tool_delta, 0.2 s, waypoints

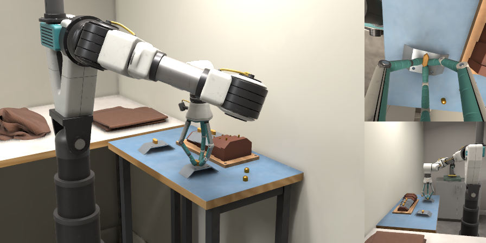R 49 601 1571, -1 100 0, 98 0 20, 8, tips 0 -12 198, 8 7 198, -7 5 198. Camera 1486, 0 28 96, 100 1 0

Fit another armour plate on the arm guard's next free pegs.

R501502480500500500492t500508497i495491497m507495497
